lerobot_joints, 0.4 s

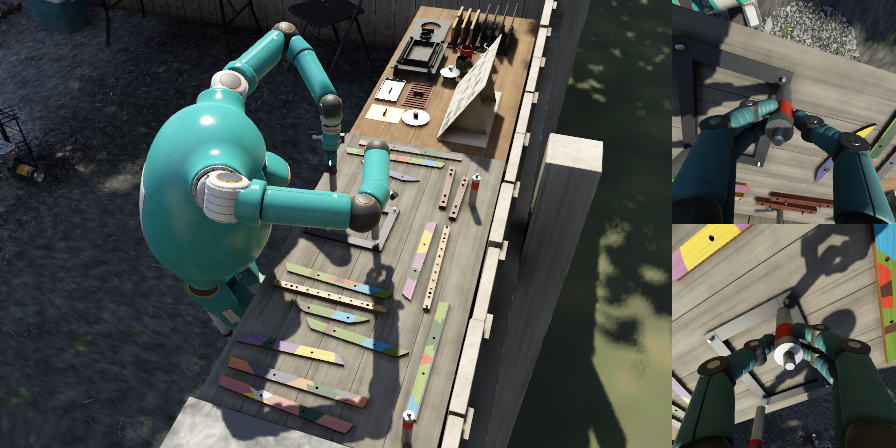R joints 89 31 -76 91 81 -84 -140, 446 -1 858, 0 -1 -100, -78 -62 0, 14, tips 0 -15 144, 12 15 145, -12 16 146. L joints 85 80 -90 130 -98 68 146, 342 251 859, -1 -1 -100, 24 97 -1, 13, tips 0 15 144, 12 -14 146, -12 -16 146. Torso joints 469. Base. Camera 184 -1370 2134, 7 72 -69, 99 -12 -2
{"right_j1.pos": 88.7, "right_j2.pos": 31.0, "right_j3.pos": -76.4, "right_j4.pos": 91.3, "right_j5.pos": 80.9, "right_j6.pos": -84.3, "right_j7.pos": -139.9, "right_grip.pos": 11, "right_thumb_x.pos": 0.0, "right_thumb_y.pos": -15.0, "right_thumb_z.pos": 143.9, "right_index_x.pos": 11.5, "right_index_y.pos": 15.2, "right_index_z.pos": 145.3, "right_middle_x.pos": -11.5, "right_middle_y.pos": 16.3, "right_middle_z.pos": 145.7, "left_j1.pos": 85.3, "left_j2.pos": 79.7, "left_j3.pos": -89.8, "left_j4.pos": 130.3, "left_j5.pos": -98.5, "left_j6.pos": 68.0, "left_j7.pos": 146.4, "left_grip.pos": 10, "left_thumb_x.pos": 0.0, "left_thumb_y.pos": 14.8, "left_thumb_z.pos": 143.9, "left_index_x.pos": 11.5, "left_index_y.pos": -14.2, "left_index_z.pos": 145.7, "left_middle_x.pos": -11.5, "left_middle_y.pos": -16.2, "left_middle_z.pos": 146.0, "t1.pos": 469.0, "forward.pos": 0.0, "left.pos": 0.0, "turn_left.pos": 0.0}

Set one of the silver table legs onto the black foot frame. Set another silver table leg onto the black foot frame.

{"right_j1.pos": 88.3, "right_j2.pos": 31.5, "right_j3.pos": -76.5, "right_j4.pos": 90.2, "right_j5.pos": 81.6, "right_j6.pos": -84.5, "right_j7.pos": -141.7, "right_grip.pos": 0, "right_thumb_x.pos": 0.0, "right_thumb_y.pos": 11.8, "right_thumb_z.pos": 129.0, "right_index_x.pos": 11.5, "right_index_y.pos": -5.5, "right_index_z.pos": 135.6, "right_middle_x.pos": -11.5, "right_middle_y.pos": -7.6, "right_middle_z.pos": 133.8, "left_j1.pos": 84.0, "left_j2.pos": 81.4, "left_j3.pos": -89.8, "left_j4.pos": 131.6, "left_j5.pos": -98.5, "left_j6.pos": 66.5, "left_j7.pos": 145.9, "left_grip.pos": 0, "left_thumb_x.pos": 0.0, "left_thumb_y.pos": -12.3, "left_thumb_z.pos": 128.9, "left_index_x.pos": 11.5, "left_index_y.pos": 7.5, "left_index_z.pos": 135.1, "left_middle_x.pos": -11.5, "left_middle_y.pos": 10.6, "left_middle_z.pos": 132.1, "t1.pos": 469.1, "forward.pos": -0.1, "left.pos": -0.1, "turn_left.pos": 0.0}
